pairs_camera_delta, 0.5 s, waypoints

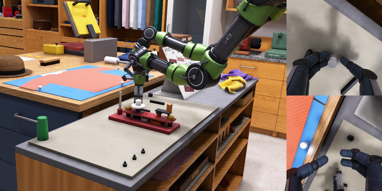R -29 -90 1690, 1 96 26, 100 -2 3, 25, tips 0 -22 129, 12 21 131, -12 21 131. L -22 31 1562, -5 98 21, 6 -20 98, 28, tips 0 23 145, 12 -22 146, -12 -22 146. Base. Camera 480, 5 -96 -27

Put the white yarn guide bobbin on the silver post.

R: position x=+0 y=+0 z=+0 grip=-1 thumb thumb_x=+0 thumb_y=+0 thumb_z=+0 index index_x=+0 index_y=+0 index_z=+0 middle middle_x=+0 middle_y=-1 middle_z=+0 | L: position x=+0 y=+0 z=+0 rotation rx=+0.8 ry=-0.1 rz=-0.2 grip=-14 thumb thumb_x=+0 thumb_y=-7 thumb_z=+0 index index_x=+0 index_y=+7 index_z=+0 middle middle_x=+0 middle_y=+7 middle_z=+0 | base forward=+0 left=+1 turn_left=+0.0
